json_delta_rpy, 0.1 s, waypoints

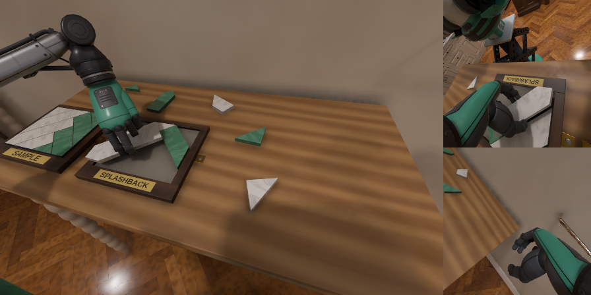R 499 -335 175, 0 0 -100, 94 35 0, 32, tips 15 24 124, 24 70 126, 6 71 126, -10 40 66, -22 39 60. L 414 362 47, 12 12 -99, 69 70 17, 43, tips 15 -18 124, 23 -76 125, 6 -76 125, -10 -43 56, -22 -42 51. Base. Head 17 34. Camera 179 26 352, 64 24 -73, 29 -96 -6

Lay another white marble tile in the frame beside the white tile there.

{"right": {"position": {"x": 0.6, "y": -0.4, "z": -0.3}, "rotation": {"roll": -0.1, "pitch": 0.0, "yaw": 0.2}, "thumb": {"thumb_x": -0.1, "thumb_y": -0.3, "thumb_z": 0.0}, "index": {"index_x": -0.1, "index_y": 0.4, "index_z": 0.2}, "middle": {"middle_x": 0.0, "middle_y": 0.1, "middle_z": 0.0}, "ring": {"ring_x": 0.0, "ring_y": 0.0, "ring_z": 0.1}, "little": {"little_x": 0.2, "little_y": 0.0, "little_z": 0.1}}, "left": {"position": {"x": 0.1, "y": -0.1, "z": -4.0}, "rotation": {"roll": 0.0, "pitch": -0.1, "yaw": 0.2}, "grip": 0.30, "thumb": {"thumb_x": 0.7, "thumb_y": -19.0, "thumb_z": -4.0}, "index": {"index_x": -0.7, "index_y": 9.1, "index_z": -1.3}, "middle": {"middle_x": -0.5, "middle_y": 10.2, "middle_z": -2.5}, "ring": {"ring_x": -0.3, "ring_y": 0.6, "ring_z": 0.3}, "little": {"little_x": 0.4, "little_y": 0.0, "little_z": -0.1}}, "base": {"forward": -0.2, "left": -0.4, "turn_left": 0.0}, "head": {"pan": -0.5, "tilt": 0.0}}
